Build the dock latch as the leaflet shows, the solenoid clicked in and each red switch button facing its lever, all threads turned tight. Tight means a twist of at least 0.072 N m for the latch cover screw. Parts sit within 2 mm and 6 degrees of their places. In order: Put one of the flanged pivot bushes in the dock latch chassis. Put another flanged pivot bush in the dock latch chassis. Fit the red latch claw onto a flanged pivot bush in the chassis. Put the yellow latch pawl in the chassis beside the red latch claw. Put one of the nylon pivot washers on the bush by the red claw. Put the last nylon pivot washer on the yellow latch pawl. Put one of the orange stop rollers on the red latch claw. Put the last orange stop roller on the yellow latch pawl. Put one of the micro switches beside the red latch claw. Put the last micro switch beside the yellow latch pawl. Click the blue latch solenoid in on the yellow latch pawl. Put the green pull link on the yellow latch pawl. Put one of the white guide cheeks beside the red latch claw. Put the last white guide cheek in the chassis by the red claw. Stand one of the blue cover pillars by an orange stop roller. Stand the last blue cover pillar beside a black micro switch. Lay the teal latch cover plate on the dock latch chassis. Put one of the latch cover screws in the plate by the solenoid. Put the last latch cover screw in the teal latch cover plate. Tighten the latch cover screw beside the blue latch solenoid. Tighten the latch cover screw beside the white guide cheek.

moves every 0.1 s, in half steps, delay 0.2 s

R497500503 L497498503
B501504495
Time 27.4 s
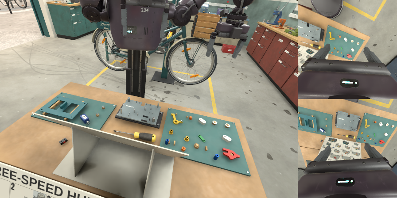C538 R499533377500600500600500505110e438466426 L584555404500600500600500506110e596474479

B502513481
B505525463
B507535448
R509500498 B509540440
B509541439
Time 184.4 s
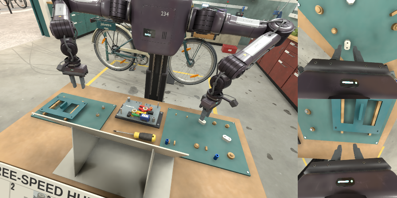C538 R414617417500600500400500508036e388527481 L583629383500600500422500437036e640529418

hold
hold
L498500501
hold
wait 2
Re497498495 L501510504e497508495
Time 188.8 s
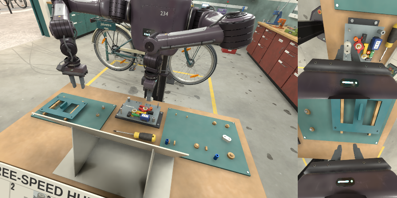C538 R414617417500600500400500508036e388526481 L510621403501600500476500403021e571524374

hold
hold
hold
hold
hold
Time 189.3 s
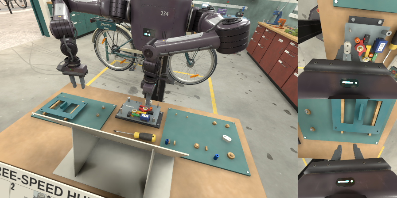C538 R414617416500600500400500508036e388526481 L510625404500600500476500403021e570527374

hold
L506500502
hold
L504498501
hold
hold
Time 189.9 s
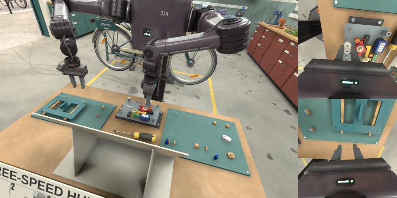C538 R414617416500600500400500508036e388526481 L510625404500600500476500403021e570527374

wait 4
L502506501
L502512501
L501510502
L501506502
hold
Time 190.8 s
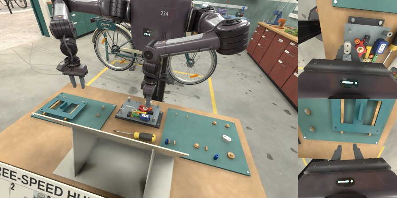C538 R414617416500600500400500508036e388526481 L510627403500600500476500403021e570528374

hold
L504500501
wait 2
L502504501
L502510501
L503510503
L503506503500500500510
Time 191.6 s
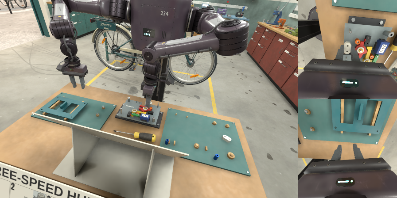C538 R414617417500600500400500508036e388526481 L510628403500600500476500403021e570529374

L502502501500500500505
L502500501
hold
hold
hold
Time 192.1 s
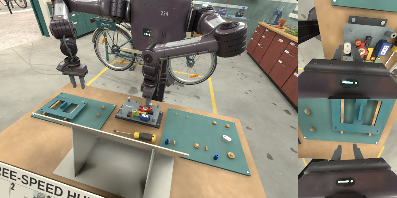C538 R414617416500600500400500508036e388526481 L510630404500600500476500403028e570530374

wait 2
L503488503
L504474501
L509456497
L521444492500502500510
L553458476500508500500e570464504
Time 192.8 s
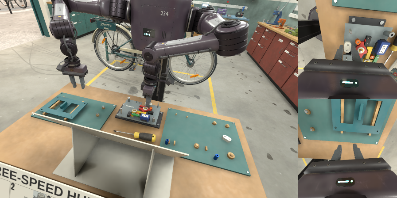C538 R414617416500600500400500508036e388526481 L510627404500600500476500403026e570528374

L582480462500512500500e597470512
L599492456500514500500
L601498455500514500500
L599500454500514500500
L599500454500516500500
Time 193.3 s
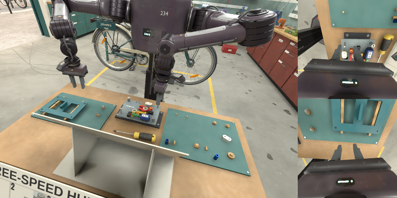C538 R414617416500600500400500508036e388526481 L526618396500600500468500405036e591520377

L600498453500516500500e599494561
L600500453501514498500
L599500454499514498500
L599500454498516499500
L599498454500516500500
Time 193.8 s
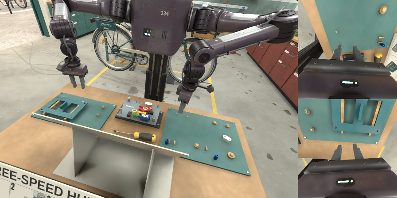C538 R414617417500600500400500508036e388526481 L554618382500600501455500411036e621520393

L599498454501514498500
L598500452498514499500
L597500454498516499500
L597498456501516498500
L594502457501514498500
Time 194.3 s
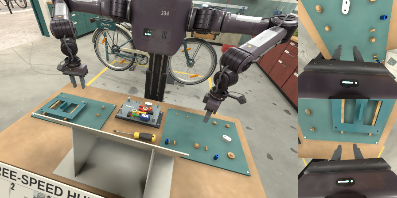C538 R414617417500600500400500508036e388526481 L581618369499600500443500418036e636524411

L578516463498512499500
L558532473498510499500
L531538486
L507538496
L499528502
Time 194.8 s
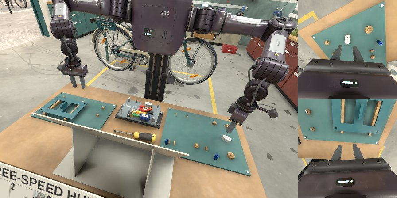C538 R414617416500600500400500508036e388526481 L604622358500600501433500426036e640527417

L499516504
hold
L499500502
hold
hold
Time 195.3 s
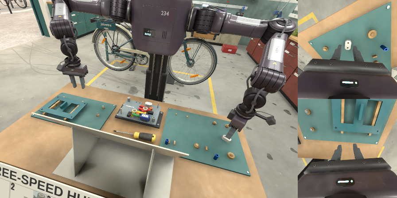C538 R414617416500600500400500508036e388526481 L605629358500600500433500426036e639528415

hold
hold
L499498504
L497498503
hold
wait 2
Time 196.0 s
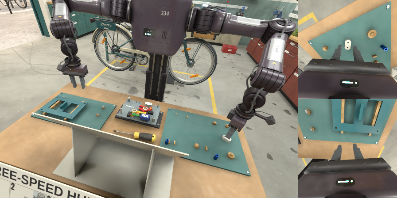C538 R414617416500600500400500508036e388526481 L605629358500600500433500426036e639528415

L497510503
L497522503
L498528501
L500526500
L500520500
L499514504e495508494
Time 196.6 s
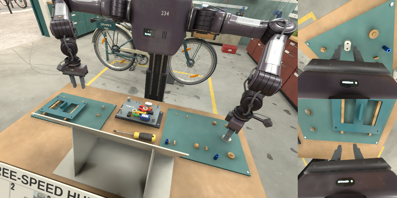C538 R414617416500600500400500508036e388526481 L604633358500600500433500426036e638528413

Le497508497
L501500502
hold
L499498502500500500480
L499498502
